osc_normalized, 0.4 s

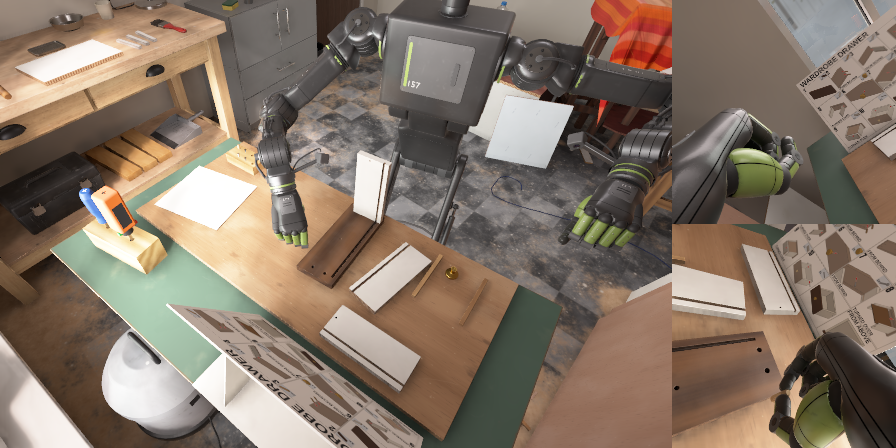R 540 -153 901, -7 9 -99, 81 59 0, 0, tips 17 35 106, 19 54 108, 6 45 65, -10 41 58, -22 41 52. L 509 356 1105, 49 -13 -86, -83 23 -51, 0, tips 35 -65 102, 20 -42 64, 5 -40 64, -10 -38 59, -22 -38 55. Base. Camera 1025 149 1594, -61 -27 -74, -42 91 1

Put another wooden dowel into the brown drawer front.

[0.172, 0.211, -0.069, -0.148, -0.096, 0.033, 1.00, 0.000, 0.000, 0.000, 0.000, 0.000, 0.000, 0.000, 0.000, 0.000, 0.000, 0.000, 0.000, 0.000, 0.000, 0.000, 0.001, 0.004, -0.001, 0.000, 0.000, 0.000, 1.00, 0.000, 0.000, 0.000, 0.000, 0.000, 0.000, 0.000, 0.000, 0.000, 0.000, 0.000, 0.000, 0.000, 0.000, 0.000, 0.000, 0.000, 0.000]
